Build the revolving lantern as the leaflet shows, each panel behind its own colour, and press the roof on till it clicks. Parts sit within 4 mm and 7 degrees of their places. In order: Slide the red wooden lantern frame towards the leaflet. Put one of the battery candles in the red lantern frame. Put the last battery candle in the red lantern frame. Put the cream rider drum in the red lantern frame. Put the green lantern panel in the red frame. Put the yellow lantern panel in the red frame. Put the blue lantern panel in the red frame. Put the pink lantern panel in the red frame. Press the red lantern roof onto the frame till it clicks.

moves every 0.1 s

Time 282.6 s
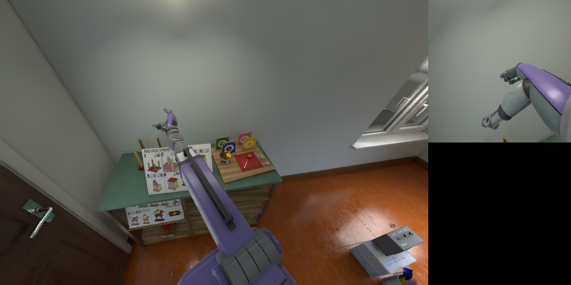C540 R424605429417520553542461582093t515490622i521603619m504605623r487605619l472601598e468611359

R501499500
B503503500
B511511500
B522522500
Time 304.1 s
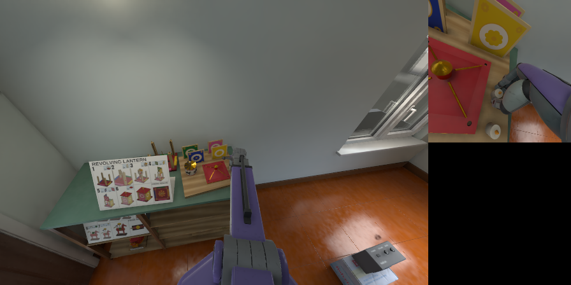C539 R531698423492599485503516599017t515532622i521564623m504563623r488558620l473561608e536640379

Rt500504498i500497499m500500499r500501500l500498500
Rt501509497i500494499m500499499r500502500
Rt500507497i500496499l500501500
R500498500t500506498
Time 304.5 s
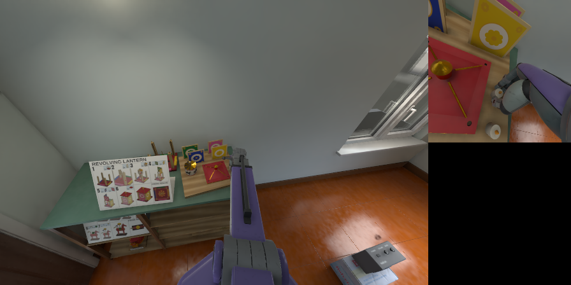C539 R531698423492598485503516599015t516533621i521564623m504563623r488558620l473559608e536640379

R500490500i500495499
R500481499
R500477499m500497499
R500477500
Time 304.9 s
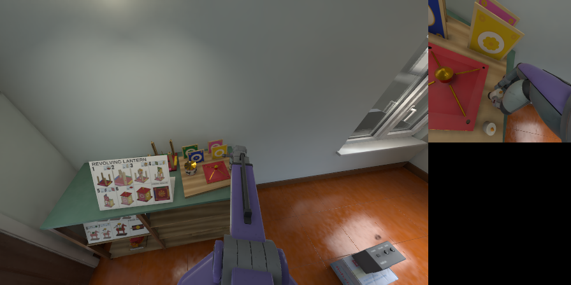C539 R531692423492599485503516599014t515534621i521563623m504563623r488558620l473560608e536634379

R500486500t501506499
hold
hold
Rt501507498i499495499l500499500
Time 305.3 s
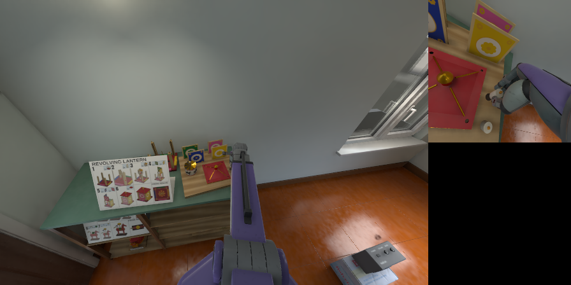C539 R531688423492599485503516599014t515534622i522563623m504563623r488558620l473560608e536631379

R500497499m500497499r500499500
R497485500500498500500
R491473501500496500500i500494499
R479465504501493500500t501508498
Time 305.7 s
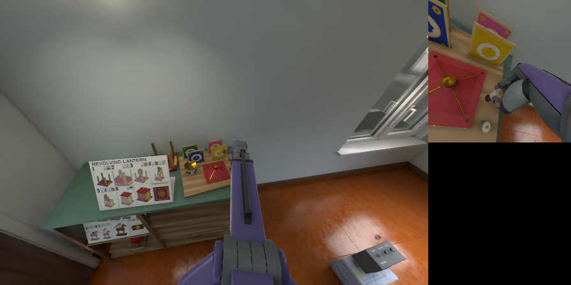C539 R529682423493599484500516599014t515534622i521563623m504562622r488557620l473559608e535627379

R466464506500491500500
R456470507500490500500
R450478508500490500500
R447483508500489501500
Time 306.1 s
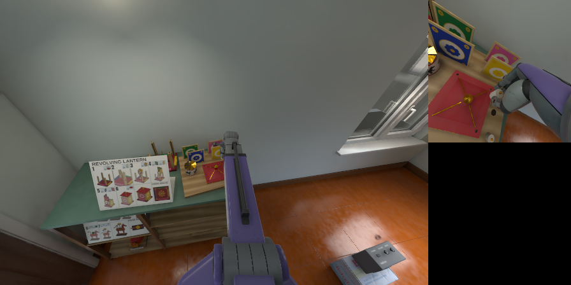C539 R512669426496599484486515598014t515533622i521562623m504562622r488557620l473559608e522616383

R445486509500489501500
R445488509500489501500
R445488509500489501500
R446488509500488501500
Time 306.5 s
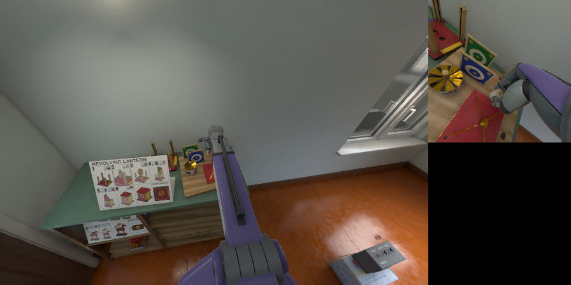C539 R488664430499599483470516594014t515533622i521562623m504562622r488557620l473559608e505612388

R445488509500488501500
R447488509500489501500
R447488509500489501500
R446488509500489501500
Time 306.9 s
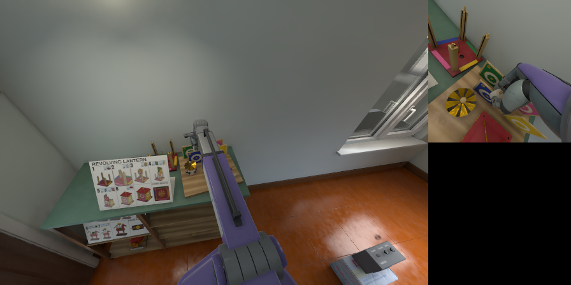C539 R464659433501599483454516587014t515533622i521562623m504562622r488557620l473559608e487607396

R446488509500489501500
R446487509501489501500
R446487509501489501500
R447488508500489501500
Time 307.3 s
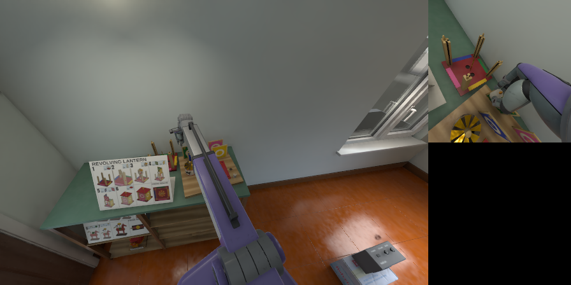C539 R440654437504599484440516579014t515533622i521562623m504562622r488557620l473559608e468603403

R448488508500489501500
R448489508500489501500
R451492508500490501500
R463498506500492501500
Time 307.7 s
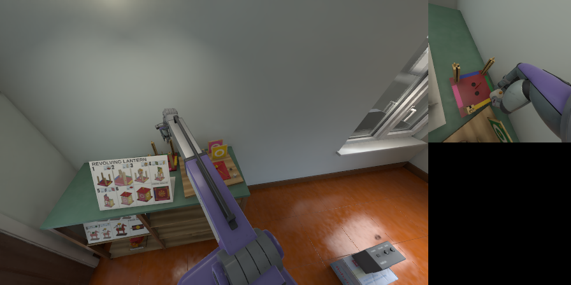C539 R417650440507598484428516568014t515533622i521562623m504562622r488557620l473559608e449599411

R479503503501495501500
R490503501
R496501500500499501500
R499500500
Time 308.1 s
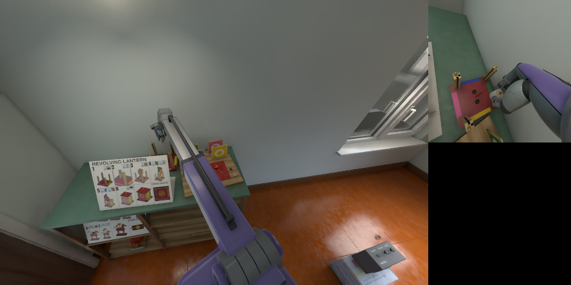C539 R411651441507599485425515564014t515533622i521562623m504562622r488557620l473559608e444600412

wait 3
R501499500
hold
R502499500
hold
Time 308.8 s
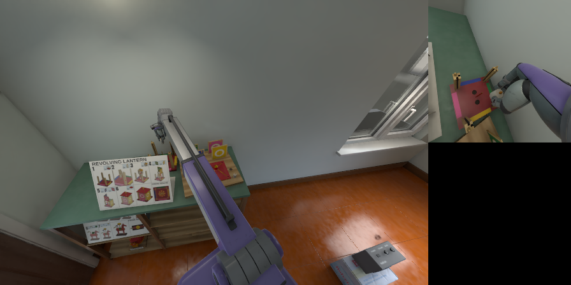C539 R411651441507599485425515564014t515533622i521562623m504562622r488557620l473559608e444600413

hold
hold
R501511499
R501525499
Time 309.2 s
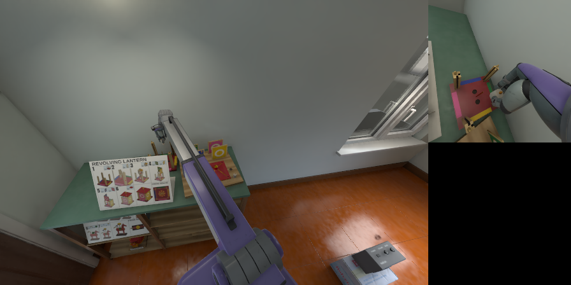C539 R411655442507599485425515564014t515533622i521562623m504562622r488557620l473559608e444602413

R501536499
R502542499
R502545499
R501545500
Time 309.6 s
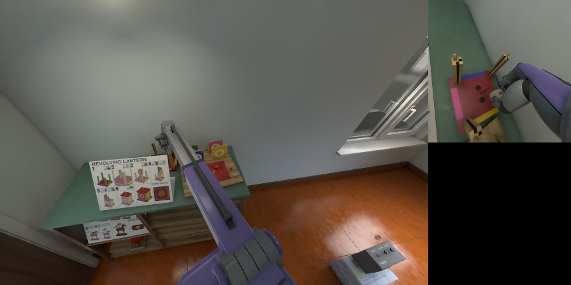C539 R411674441507599484425515564014t515533622i521562623m504562622r488557620l473559608e444618413

R501545500
R501544499
R501538499
R501533499
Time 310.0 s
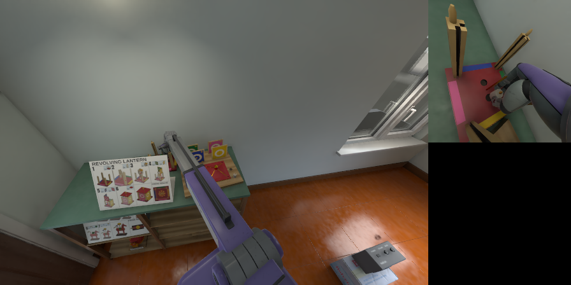C539 R411692441507599484425515564014t515533622i521562623m504562622r488557620l473559608e444634413

R501523500
R501514500
R502511499
R502509498
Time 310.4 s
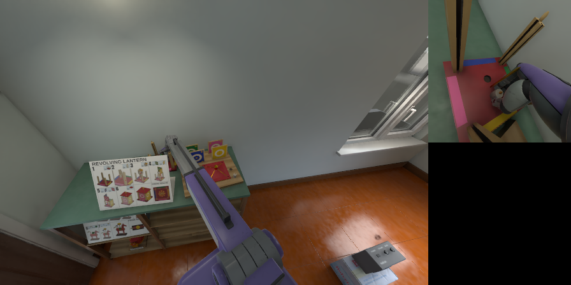C539 R411700441507599485425515564014t515533622i521562623m504562622r488557620l473559608e444642413

R501505499t501509497i499495499m501497499
hold
hold
Rt501507497i500496499m500498499
Rt500502499i500499500m500499500
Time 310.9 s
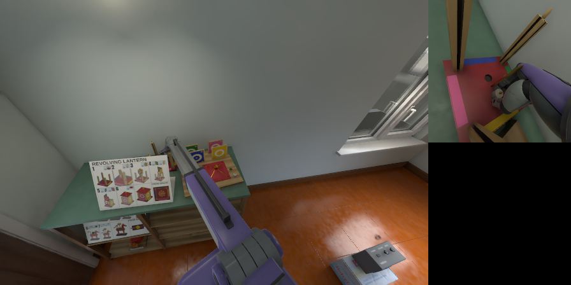C539 R411700441507599485425515564014t515533622i521562623m504562622r488557620l473559608e444643413

Rt500499500i500501500m500501500
Rr500501500l500501500
Ri500501500m500502500r500502500l500502500
Rt500499500i500501500
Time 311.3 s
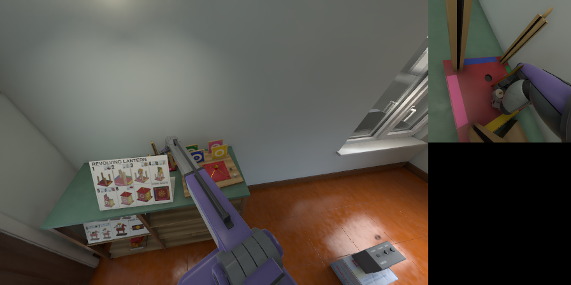C539 R411701441507599485425515564017t515531622i521563623m504564622r488558620l473560608e444643413

Rt500497500i500504500m500503500r500504500l500505500
Rt500493500i500506500m500505500r500507500l501505500
Rt500495500i500504500m500504500r500509500l500509500
Rt500498500r500508500
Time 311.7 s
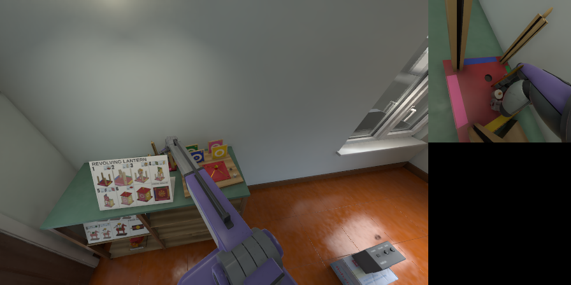C539 R411701441507599485425515564027t515526622i521568623m504568623r488566620l473567608e444643413

Rl499506500
hold
hold
hold
R501489499
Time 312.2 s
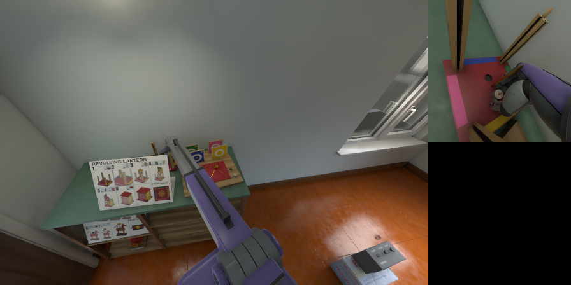C539 R411701441507599485425515564027t515527622i521568623m504568623r488569620l473571608e444643413

R501477499
R502466499
R501459500
R501455500
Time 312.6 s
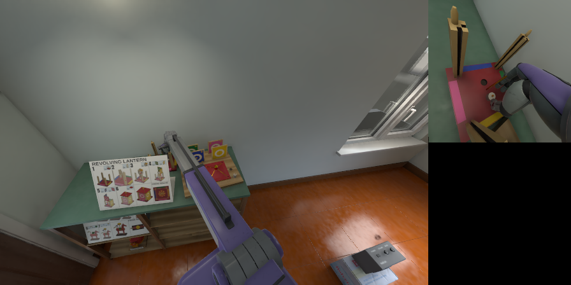C539 R411688441507599485425515564027t515527622i521568623m504568623r488569620l473571608e444632412

R501454500
R501454500
R502455499t500499500i500501500m500501500r500501500l500501500
R507457497t500498500i500502500m500502500r500502500l500502500
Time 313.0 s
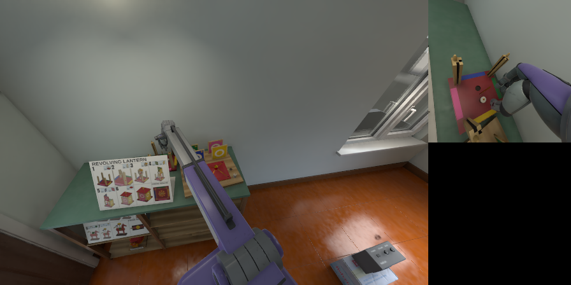C539 R411668441507599485425515564027t515527622i521569623m504569623r488569620l473571608e444615412

R515461495499502501500
R532477491498503503500
R547492487498504504500
R554501485498505505500
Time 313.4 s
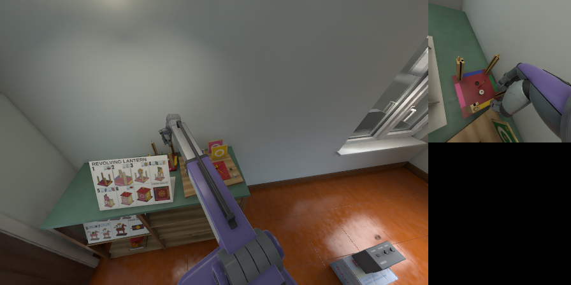C539 R424658438502598483427513567030t515525622i521570623m504570623r488571620l473573608e457607408

R555506485497505505500
R555507485497505504500
R554507485498505504500
R554508484498505504500
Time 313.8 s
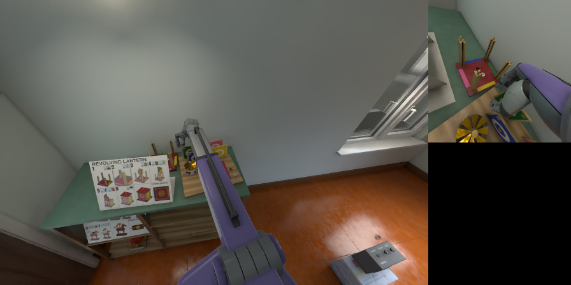C539 R447661432494598480431510572031t515525622i521570623m504570623r488571620l473573608e480611401

R554508484498505504500
R554507485498505505500
R554507485498505505500
R554508485498505504500
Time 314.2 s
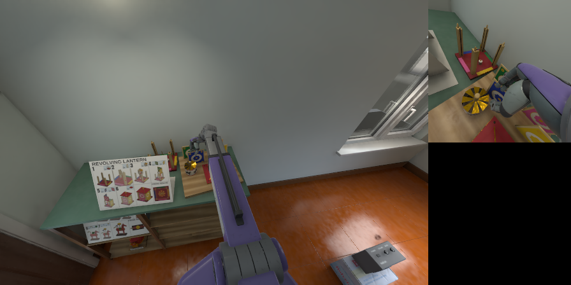C539 R469664425484596478436507577031t515525622i521570623m504570623r488571620l473573608e503615393

R554508484498505504500
R553507484498505504500
R553507484498505504500
R553508485498505504500
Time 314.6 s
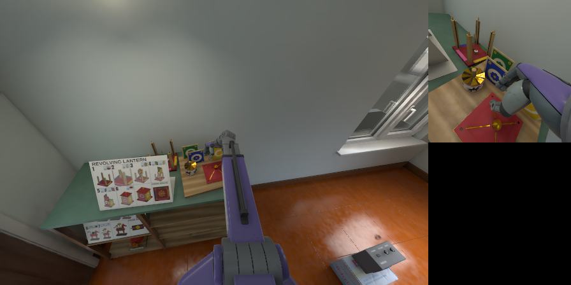C539 R493668419476594477442505582031t515525622i521570623m504570623r488571620l473573608e524620385

R553508485498506504500
R554508484499506505500
R553508484499505504500
R553510485499505504500
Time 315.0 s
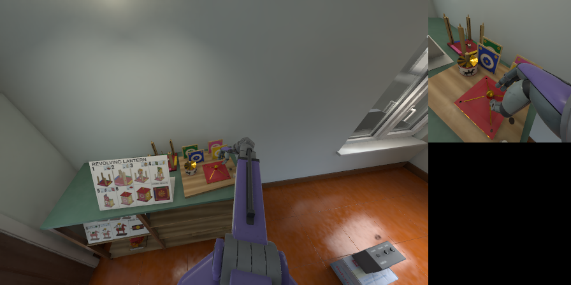C539 R515671413467592478449502586031t515525622i521570623m504570623r488571620l473573608e545624377

R551514485498505504500
R545522487498505504500
R537529489499504503500
R523527494500503502500
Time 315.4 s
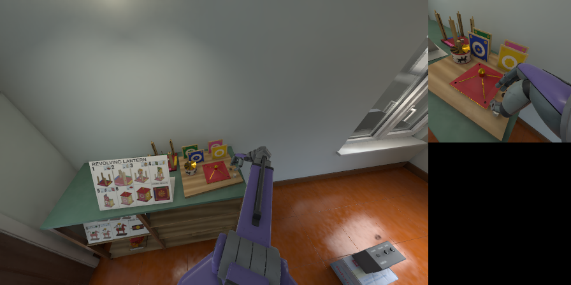C539 R535680407459589480456500590031t515525622i521570623m504570623r488571620l473573608e562634371

R509520498
R503513499
R501506499
R500502499
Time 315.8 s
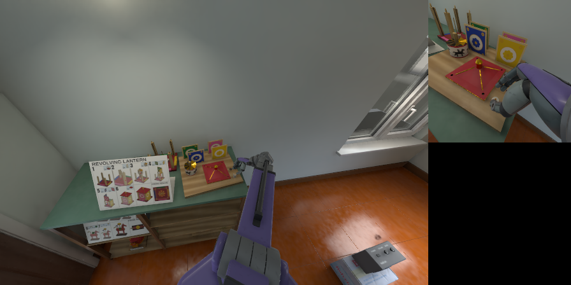C539 R537687407458589480457500590031t515525622i521570623m504570623r488571620l473573608e564639370

R500501500
R500500500
hold
hold
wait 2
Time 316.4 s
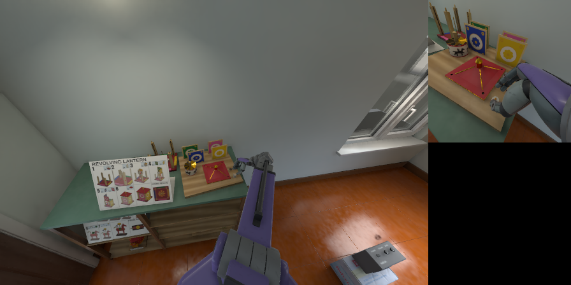C539 R537687407458589480457500590031t515525622i521570623m504570623r488571620l473573608e564639370

R498500500
hold
hold
hold
